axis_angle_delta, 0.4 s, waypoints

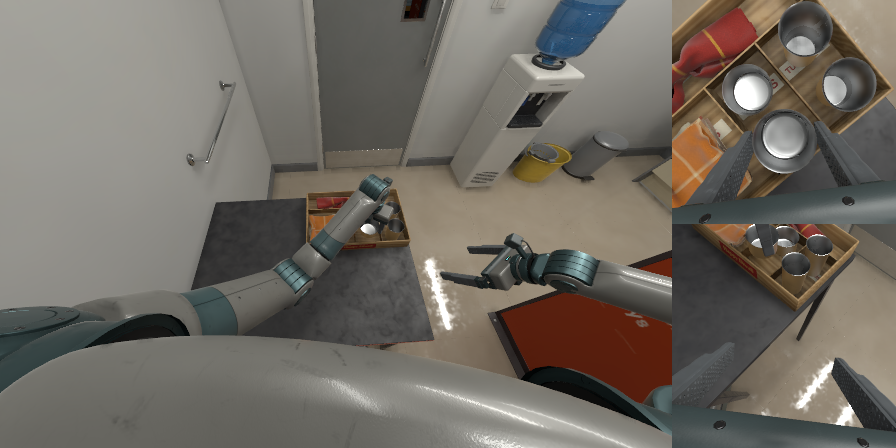R 439 -338 981, 38 39 -84, 71 -70 0, 126. L 597 -68 895, 18 -7 -98, -37 -93 0, 77. Base. Head 7 57. Camera 124 5 1626, 53 7 -84, 12 -99 0

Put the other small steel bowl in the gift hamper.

right position: 0.0 0.0 0.0
left position: 0.1 0.1 -2.9; rotation: -0.37 -0.93 -0.06 0.1; gripper: 7.0
base: 0.0 0.0 0.0
